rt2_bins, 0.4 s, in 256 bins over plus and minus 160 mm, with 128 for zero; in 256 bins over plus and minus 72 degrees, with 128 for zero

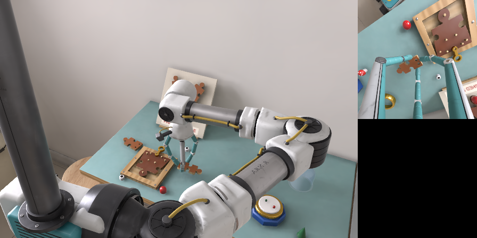R 502 -71 866, 0 0 -100, 91 41 0, 29, tips 0 -23 199, 11 7 197, -22 15 199. Camera -223 -326 1671, 74 27 -62, 33 -94 -1

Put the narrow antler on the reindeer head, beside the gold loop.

0 137 161 144 128 127 187 234 128 128 128 128 128 128 128 128 128
